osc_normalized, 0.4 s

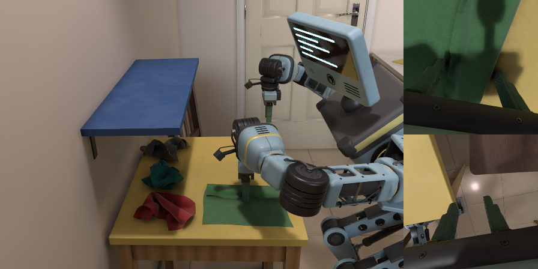R 410 -333 65, 1 0 -100, 0 -100 0, 41. L 519 118 14, 1 0 -100, -5 -100 -1, 78. Base. Camera 561 1156 715, 8 -90 -44, -100 -6 -5

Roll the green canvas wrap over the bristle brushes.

[0.000, 0.000, 0.000, 0.000, 0.000, 0.000, 0.26, 0.001, -0.029, 0.001, 0.000, 0.000, 0.000, -0.32, 0.000, 0.000, 0.000]
